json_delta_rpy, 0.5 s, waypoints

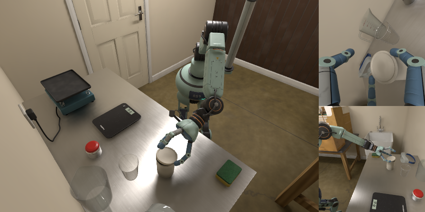R 707 -242 144, 61 -71 -36, -24 27 -93, 95, tips 0 -54 147, 48 28 147, -49 28 147. Camera 1100 -250 733, -74 -3 -68, -3 100 -1

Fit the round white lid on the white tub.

{"arm": {"position": {"x": 6.9, "y": -8.3, "z": -7.4}, "rotation": {"roll": 6.4, "pitch": 5.5, "yaw": 0.2}, "grip": 0.56, "index": {"index_x": -13.1, "index_y": -2.1, "index_z": -0.3}, "middle": {"middle_x": 13.0, "middle_y": -2.0, "middle_z": 0.0}}}
